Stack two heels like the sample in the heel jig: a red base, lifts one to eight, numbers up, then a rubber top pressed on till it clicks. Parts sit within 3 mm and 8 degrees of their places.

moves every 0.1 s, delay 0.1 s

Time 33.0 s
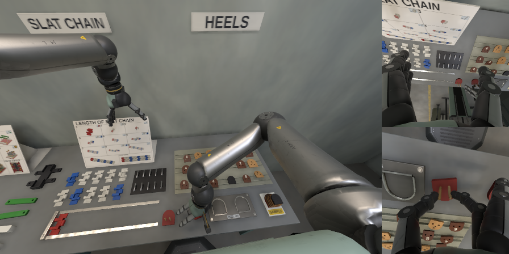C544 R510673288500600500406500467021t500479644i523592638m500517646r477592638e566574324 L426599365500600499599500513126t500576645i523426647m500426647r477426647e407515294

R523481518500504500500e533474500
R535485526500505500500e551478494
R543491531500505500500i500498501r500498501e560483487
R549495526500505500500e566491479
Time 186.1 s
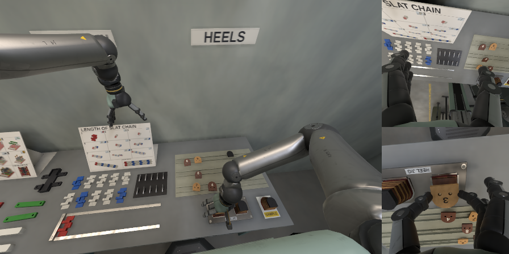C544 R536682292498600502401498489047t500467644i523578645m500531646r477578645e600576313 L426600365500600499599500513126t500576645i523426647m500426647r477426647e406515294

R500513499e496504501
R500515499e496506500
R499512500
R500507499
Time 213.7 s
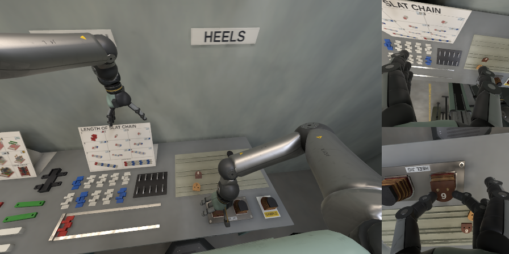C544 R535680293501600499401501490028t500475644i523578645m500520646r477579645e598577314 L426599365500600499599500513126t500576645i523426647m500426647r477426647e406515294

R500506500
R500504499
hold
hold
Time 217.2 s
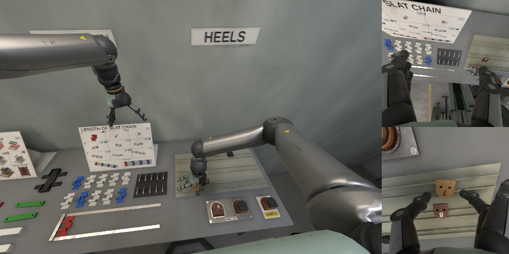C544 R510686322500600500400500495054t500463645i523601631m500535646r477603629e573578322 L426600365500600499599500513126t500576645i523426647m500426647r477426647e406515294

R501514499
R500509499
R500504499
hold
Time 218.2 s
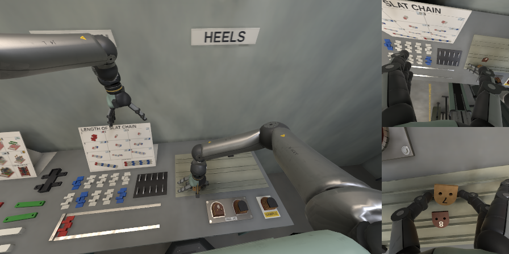C544 R510693322500600500400500495049t500466645i523600631m500532647r477603629e572582321 L426600365500600499599500513126t500576645i523426647m500426647r477426647e406515294

Rt500505500m500495500
Rt500505500m500495500
Rt500502499m500496499
Rt500508498i500500499m500487497r500496503
Rt500514496i500497502m500478493r500494505
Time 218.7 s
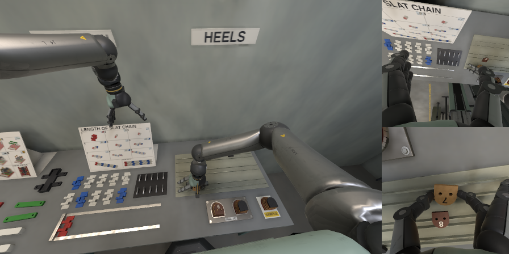C544 R510693322500600500400500495042t500469645i523600632m500529647r477603629e572582321 L426600365500600499599500513126t500576645i523426647m500426647r477426647e406515294

Rt500516495i500494504m500476492r500494505
R501496499500499500500t500517495i500495504m500475492r500494505
R502488498500497500500i500497502m500476492r500494505
R509481491500495500500i500499501r500493505
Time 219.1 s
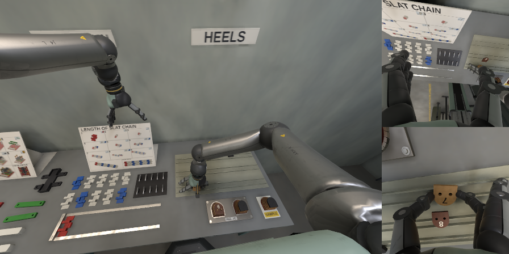C544 R510692322500600500400500495039t500470644i523591639m500527646r477596634e573582321 L426600365500600499599500513126t500576645i523426647m500426647r477426647e406515294

R519476481500494500500i500499501r500493504
R529477472500493500500i500497502r500493504
R535481466500493500500i500498501r500493504e534487494
R537485463500493500500r500493504e533488492
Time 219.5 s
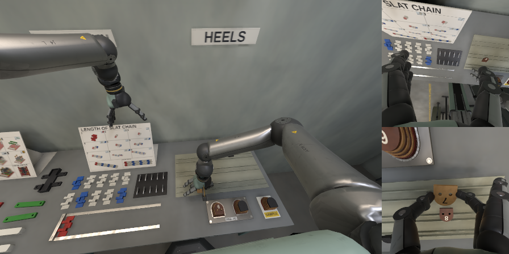C544 R517683315500600500401500486039t500470644i523590640m500527646r477588640e582576320 L426600365500600499599500513126t500576645i523426647m500426647r477426647e407515293

R537488464500493500500r500493504
R531492469500494500500
R521496478500495499500
R512499488
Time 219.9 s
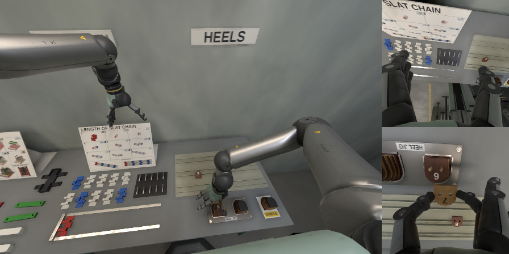C544 R532678300499600501403500476039t500470644i523584643m500527646r477581644e596573316 L426599365500600499599500513126t500576645i523426647m500426647r477426647e406515294

R505500495
R500500498500499500500
hold
hold
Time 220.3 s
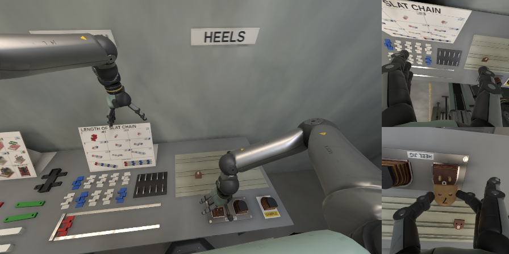C544 R535678297500600501404500473039t500470644i523584643m500527646r477580645e598573314 L426600365500600499599500513126t500576645i523426647m500426647r477426647e406515294

R501500494499502500500
R503501488499503500500
R503502486500503501500
R503503487500503501500
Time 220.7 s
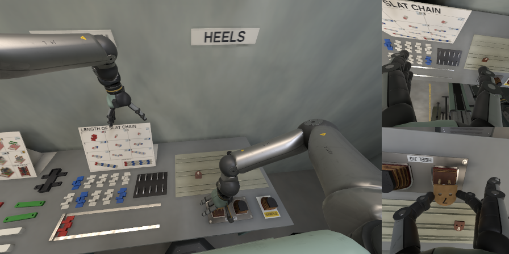C544 R535678295500600500403500475039t500470644i523584643m500527646r477579645e599574314 L426600365500600499599500513126t500576645i523426647m500426647r477426647e406515294

R502503492
R501503497
R500503499
R500503499
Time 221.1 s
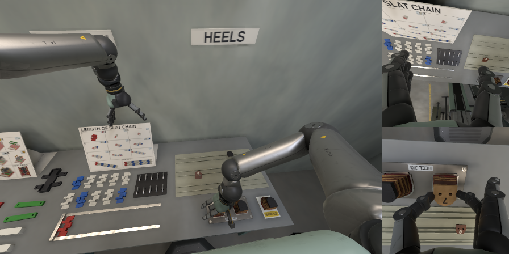C544 R536680292499600500402499478039t500470644i523584643m500527646r477579645e600576313 L426599365500600499599500513126t500576645i523426647m500426647r477426647e406515294

R500503499
R500503499
hold
hold
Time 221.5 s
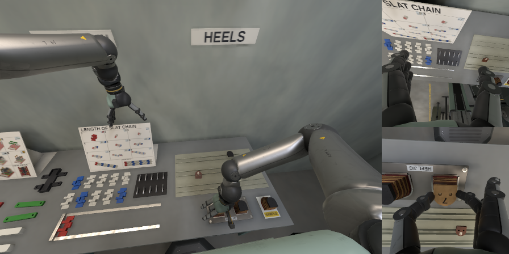C544 R536681292499600499403499478039t500470644i523584643m500527646r477579645e600577313 L426600365500600499599500513126t500576645i523426647m500426647r477426647e406515294

hold
R500502499
R500505499
R500506499
R500504499
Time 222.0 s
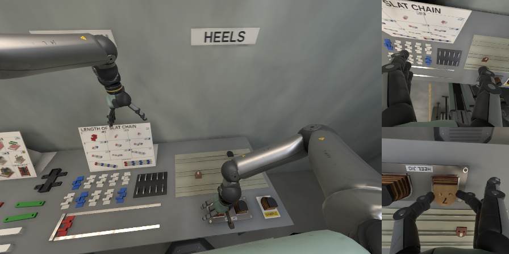C544 R536683292499600499403499478039t500470644i523584643m500527646r477579645e600577312 L426599365500600499599500513126t500576645i523426647m500426647r477426647e406515294

R500502499
hold
hold
hold
Rt500512497i500504498m500481494r500499500
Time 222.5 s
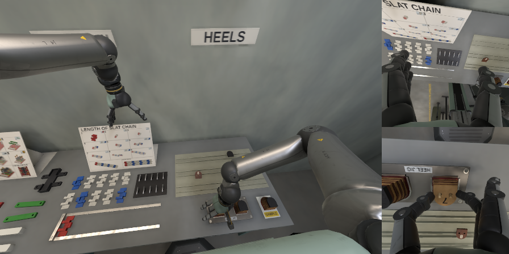C544 R536684292499600500403499478039t500471644i523584643m500527646r477579645e600578312 L426599365500600499599500513126t500576645i523426647m500426647r477426647e406515294

Rt500504499i500501499m500493498
Rt500499500i500499500m500501500r500501500
Ri500499501r500501500
Rt500499500i500497502
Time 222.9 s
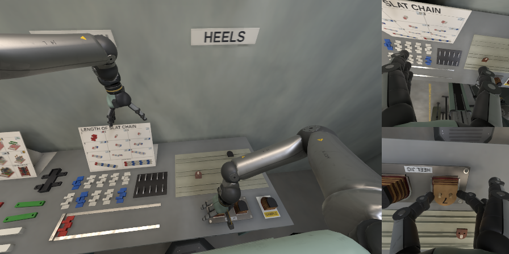C544 R536684292499600500403499478042t500469644i523584643m500529646r477580645e600578312 L426600365500600499599500513126t500576645i523426647m500426647r477426647e406515294

Rt500499500m500501500
Rt500497500i500503498m500503500r500504498
Rt500497500m500504500
Rt500497500m500503500
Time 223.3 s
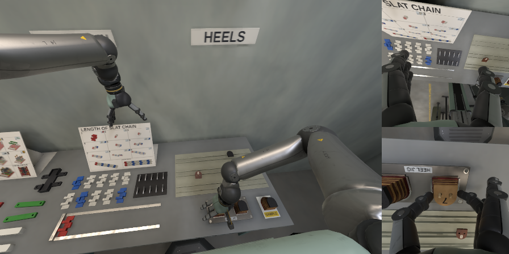C544 R536684292499600499403499478046t500467644i523584643m500531646r477581644e600578312 L426600365500600499599500513126t500576645i523426647m500426647r477426647e406515294

Rt500499500i500507496m500501500r500507496
R500498500501500500500i500511493r500511493
R498494504502501500500i500511492r500512492
R495490511502502500500r500511492e496491506
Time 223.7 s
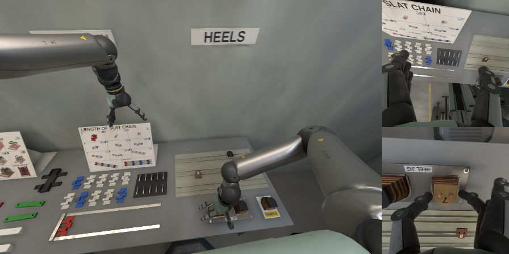C544 R536684292499600500402499478049t500466644i523593637m500533646r477590639e600578312 L426599365500600499599500513126t500576645i523426647m500426647r477426647e406515294

R488489524503503501500i500507494r500510492e490488508
R481492537504504501500i500504497
R476496544504504501500i500504496
R475500546504504501500i500503497r500502498
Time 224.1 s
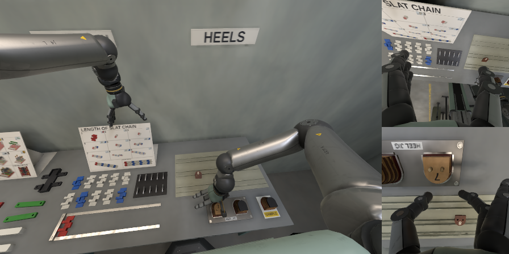C544 R530680305498600505401499483049t500466644i523600632m500533646r477601631e596574315 L426600365500600499599500513126t500576645i523426647m500426647r477426647e406515294

R475501546504504501500
R475502544505504501500i500502498r500501499e476498510
R475503544505504501500e474498510
R478504540504503501500
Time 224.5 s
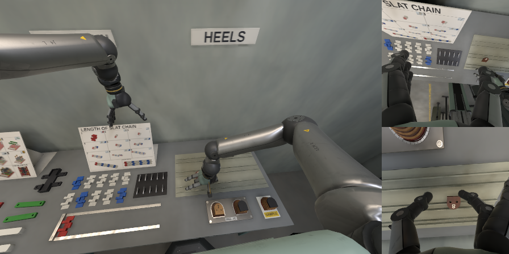C544 R519681325498599511401499489049t500466644i523602629m500533646r477602629e587574319 L426600365500600499599500513126t500576645i523426647m500426647r477426647e406515294

R484505528503503501500
R491505516503503501500
R497503506
hold
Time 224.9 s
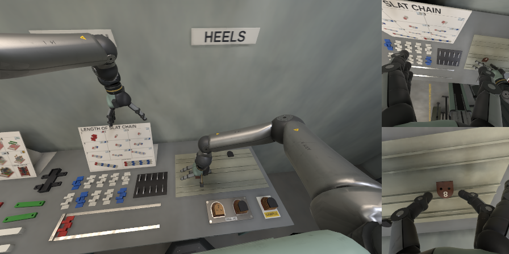C544 R514684336497599515400498493049t500466644i523602629m500533646r477602629e580575321 L426599365500600499599500513126t500576645i523426647m500426647r477426647e407514293

hold
hold
R500505499501500500500t500501500m500499500
R499510499t500504500m500496500
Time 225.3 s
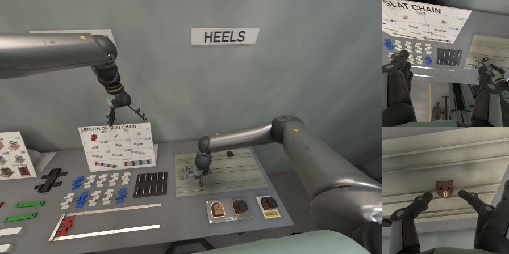C544 R513684337497599516400498493049t500466644i523602629m500533646r477602629e580575321 L426599365500600499599500513126t500576645i523426647m500426647r477426647e406514294

R499515499
R500517499t500504500m500495500
R501514499t500504500m500496500
R500508499t500504500m500496500
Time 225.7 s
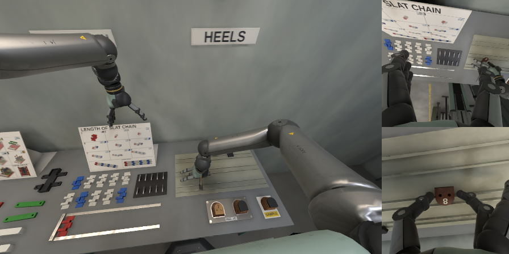C544 R513691336497599516400498493041t500469644i523602629m500528646r477602629e578579321 L426599365500600499599500513126t500576645i523426647m500426647r477426647e406514294

R500504498t500504500m500496500
Rt500500501m500499500
Rt500504499i500498502m500493498r500498502
Rt500504499i500497503m500492498r500495504
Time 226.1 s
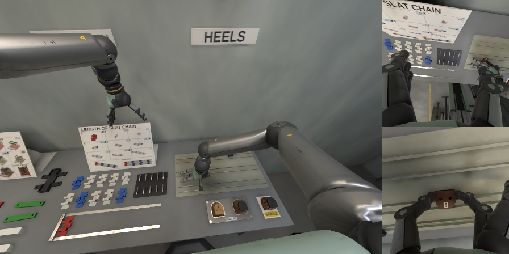C544 R513692336497599516400498493035t500472645i523602629m500525646r477602629e578581320 L426599365500600499599500513126t500576645i523426647m500426647r477426647e406514294

Rt500505499i500496504r500494505
Rt500505499i500495504m500495499
Rt500505499m500494499r500497503
Rt500505499i500498501m500493498r500497502
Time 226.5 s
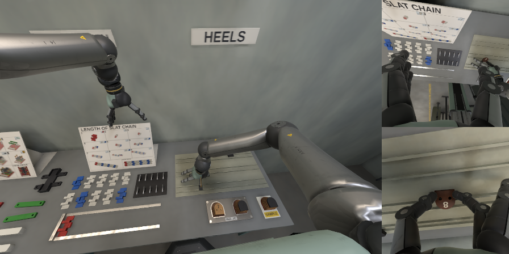C544 R513692336497599516400498493028t500475644i523598633m500521645r477597634e578580320 L426599365500600499599500513126t500576645i523426647m500426647r477426647e406515294

R501499500t500505499i500497502m500492498r500497502
R501499500t500505499i500497502m500491497r500499500
Ri500496503m500491497r500498501
R500498499t500506499m500490497r500498502
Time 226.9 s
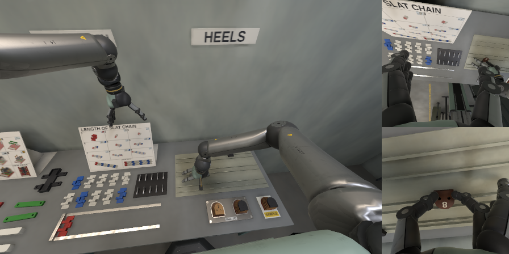C544 R513692336497599516400498493024t500478644i523594636m500519645r477594636e578580320 L426599365500600499599500513126t500576645i523426647m500426647r477426647e406515294

R500496499t500506498i500496503m500488496r500496503
R501491497498500500500t500508498i500494504m500488496r500493504
R504484493496500499500i500493504r500494504
R510479482494499499500i500493504m500488496r500493504e509485502
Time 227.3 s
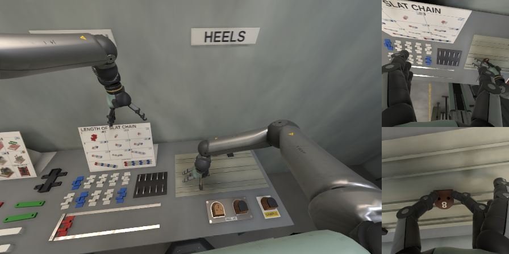C544 R514689336498599514400499493023t500477644i523589639m500518645r477588639e578579320 L426599365500600499599500513126t500576645i523426647m500426647r477426647e406515294

R517477469492499499500t500508497i500493504r500493504
R522480459491499499500t500509497i500493504m500486495
R525484454491498499500t500512496m500482493r500495502
R526487452491498498500t500513495m500481492
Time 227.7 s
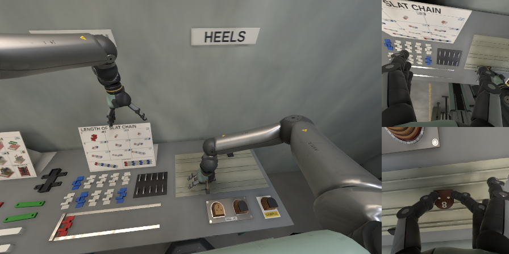C544 R521681322498600503400499492023t500477644i523581644m500518645r477582643e585574320 L426599365500600499599500513126t500576645i523426647m500426647r477426647e406514294

R526488452492499498500t500514495i500499500m500480491e522494493
R525490453492499499500t500515494i500501499m500478490r500501500e521494492
R523491456492499499500t500516494i500502499m500477490r500502499
R517495467493499499500i500503499m500476489r500502499
